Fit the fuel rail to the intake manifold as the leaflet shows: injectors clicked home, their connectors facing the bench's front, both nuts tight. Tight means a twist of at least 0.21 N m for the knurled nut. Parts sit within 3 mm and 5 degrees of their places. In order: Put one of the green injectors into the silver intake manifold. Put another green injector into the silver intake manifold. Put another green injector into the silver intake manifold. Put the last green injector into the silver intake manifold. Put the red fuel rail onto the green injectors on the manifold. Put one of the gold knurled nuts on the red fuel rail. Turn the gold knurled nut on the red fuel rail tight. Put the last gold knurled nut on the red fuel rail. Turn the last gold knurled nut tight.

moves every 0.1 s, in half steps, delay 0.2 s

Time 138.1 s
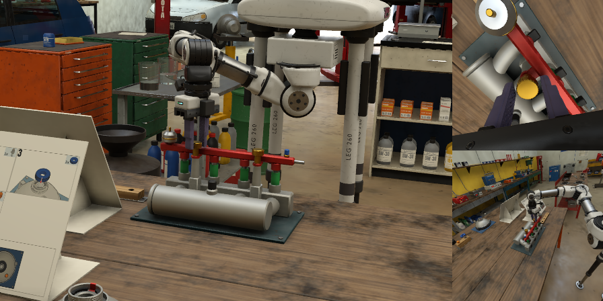C514 R486601670500600501553499585036e474550759

R500500500501398498500
R498500499500398500500
R500500500500398500500
R500500500500398500500
R500500500501398498500
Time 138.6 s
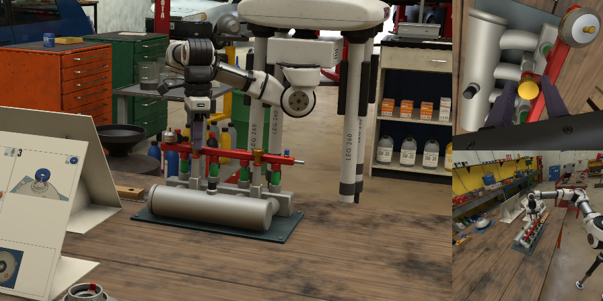C514 R486601670500600501462499592036e472557757

R500500500501398498500e499504502
R500500500499398497500
R500500500498398499500e498508499
R500502500500406500500e500500500
R500500500500440500500
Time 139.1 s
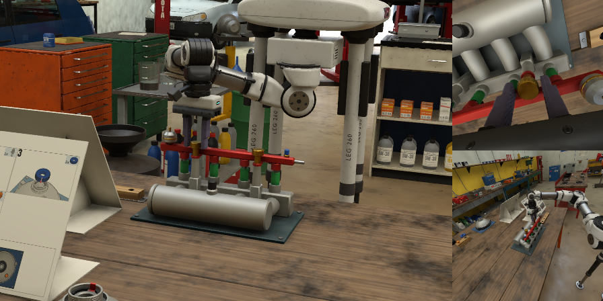C514 R486601670500600501403500523036e471560757

hold
hold
R500500500500500500464
hold
hold
hold
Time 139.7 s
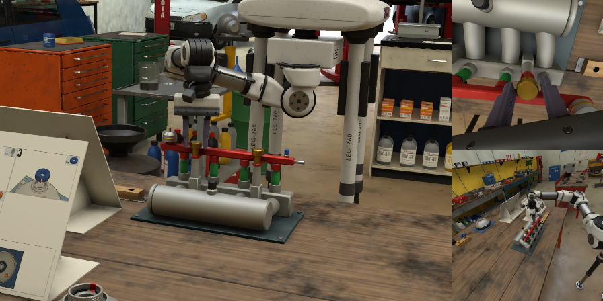C514 R486601670500600501400500496036e471560757

hold
hold
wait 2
R500500500500544500500
R500500500500588500500
R500500500500604500500
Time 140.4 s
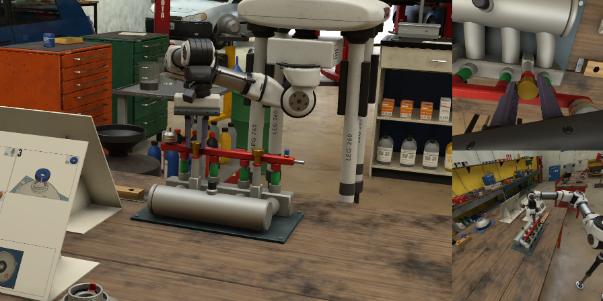C514 R486601670500600501400500499027e472559757

R500500500502606501500
R500500500502606501500
R502502501501604503500
R503502499501604503500e509476500
R503500499502606501500e501498498
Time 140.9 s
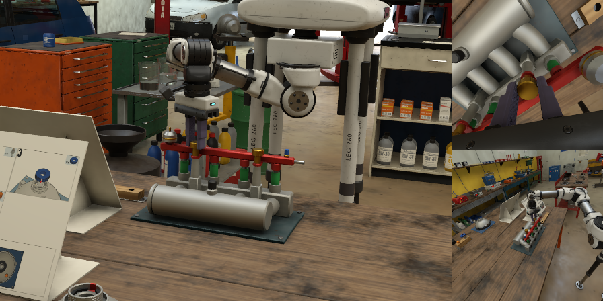C514 R486601670501600501443500582027e474551759

R503500499502606501500
R503500499502600501500e502498497
R501500498502578501500e497510494
R501500498502554501500
R502500497502542501500
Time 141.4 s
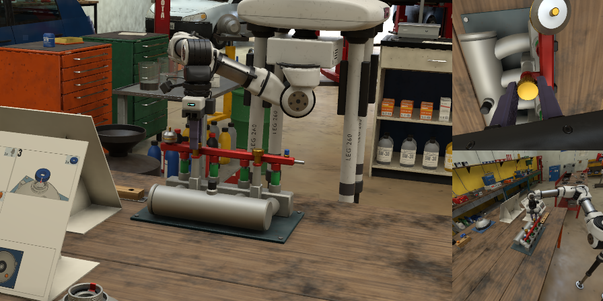C514 R486601670500600501533499594027e474550759

R502502497502540501500e503494495
R502502497500540500500
R502502497500538500500
R502502497500524500500
hold
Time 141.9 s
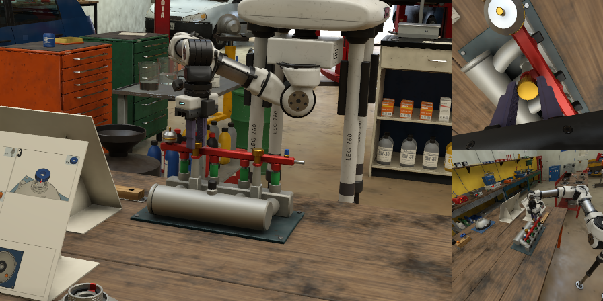C514 R486601670500600501564499577027e475549759

hold
R500500500500500500500
hold
hold
hold
R501500498500500500519
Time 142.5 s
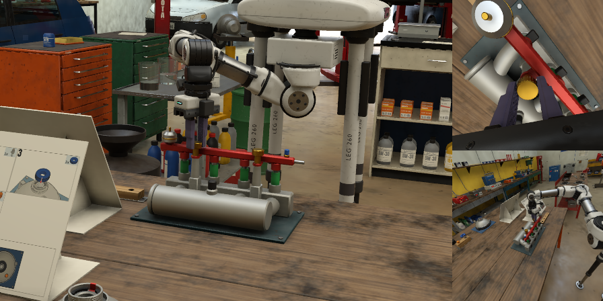C514 R486601670499600501571500570026e475548759

hold
hold
hold
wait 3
R500488500
R500470500
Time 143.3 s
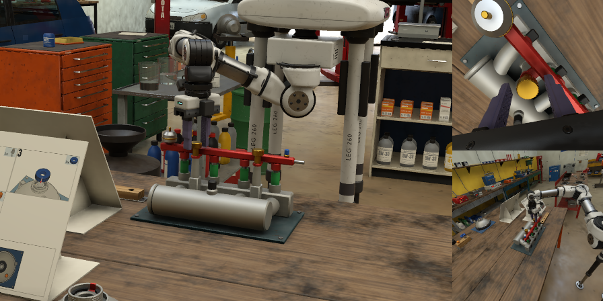C514 R486601670499600501571500570045e475548759

R505444503496498502503
R509424508493490505512e509478517
R514418520483478513500e503486539
R520424530476466523521e494508556
R522432533473462528500e492514562
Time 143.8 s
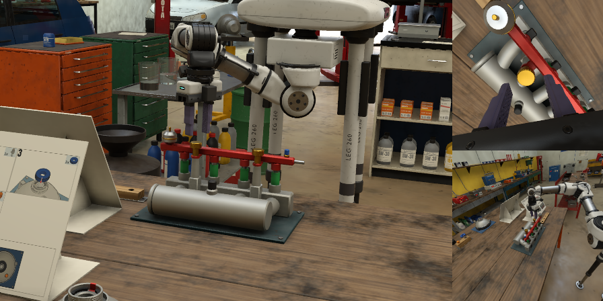C514 R488587671497600497568505573045e477543763

R522438531474464529510e498506561
R518450524479472525500
R513464517486480517500
R508482509494488510500
hold
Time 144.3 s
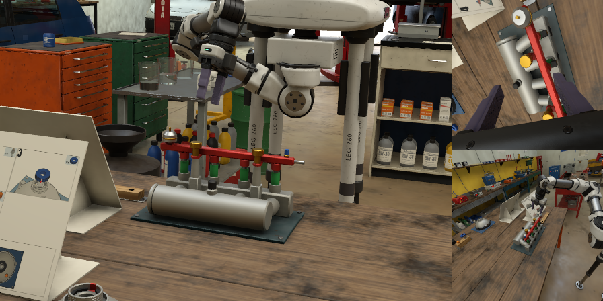C514 R493571679478593470538536585070e476545777

R500500500
hold
hold
hold
hold
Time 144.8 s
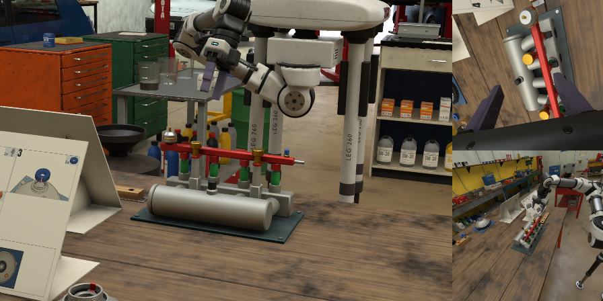C514 R493569679477592468534539586070e476544778

hold
hold
hold
hold
hold
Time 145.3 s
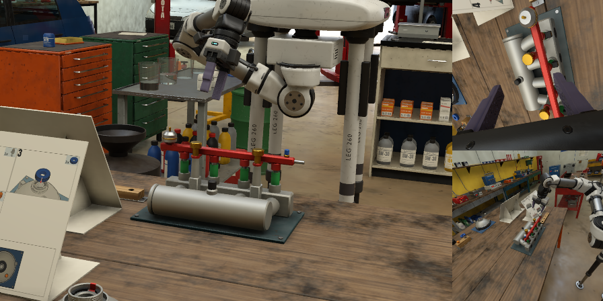C514 R493569679477592468534538586070e476544778

hold
hold
hold
hold
hold
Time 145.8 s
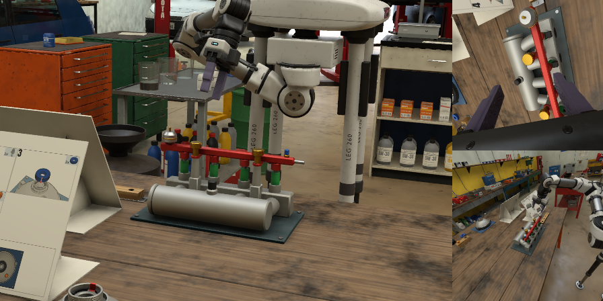C514 R493569679477592468534538586070e476544778

done
